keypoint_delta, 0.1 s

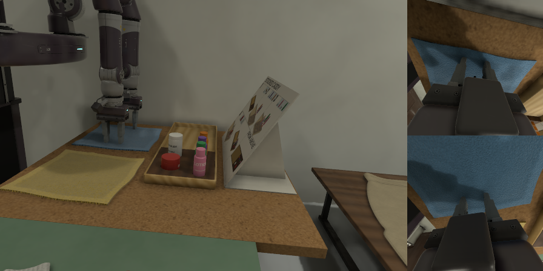R -289 333 906, 0 100 1, 100 0 -6, 40. L -286 336 1091, -2 100 -2, 100 2 -5, 40. Base. Camera 1134, 2 31 95, 100 -8 0

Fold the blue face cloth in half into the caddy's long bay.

R500505500 L500504500502500502502500502 B500500500
